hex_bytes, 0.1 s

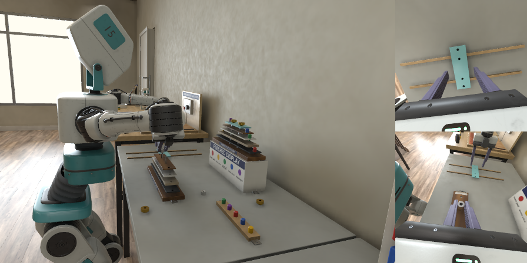R -150 326 1191, -25 64 72, 94 0 33, 21. L -194 411 1609, 1 100 1, 95 -1 33, 79. Base. Camera 477, 1 20 98, 100 -4 0

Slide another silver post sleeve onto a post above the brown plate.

789800863800800800FFF800800800800800800619800800800
